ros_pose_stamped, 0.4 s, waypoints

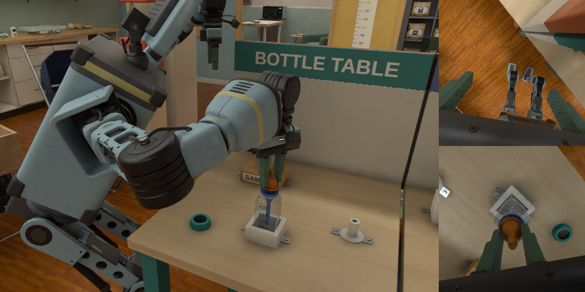R 447 -380 159, 0 1 -100, -94 -35 -1, 27. L 387 193 319, 0 0 -100, 0 -100 0, 110. Base. Camera 230 -1040 540, 14 91 -40, 99 -14 1
right_pose: {position: {x: 0.4474, y: -0.3796, z: 0.1586}, orientation: {x: -0.822, y: 0.569, z: 0.002, w: 0.006}}
right_gripper: {position: 0.0271}
left_pose: {position: {x: 0.3873, y: 0.1927, z: 0.3186}, orientation: {x: 1.000, y: 0.001, z: 0.000, w: 0.000}}
left_gripper: {position: 0.1100}
base: {forward: 0.0000, left: 0.0000, turn_left: 0.000}

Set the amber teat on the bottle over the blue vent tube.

right_pose: {position: {x: 0.4468, y: -0.3801, z: 0.1465}, orientation: {x: -0.821, y: 0.570, z: 0.001, w: 0.006}}
right_gripper: {position: 0.0256}
left_pose: {position: {x: 0.3872, y: 0.1927, z: 0.3186}, orientation: {x: 1.000, y: 0.001, z: 0.000, w: 0.000}}
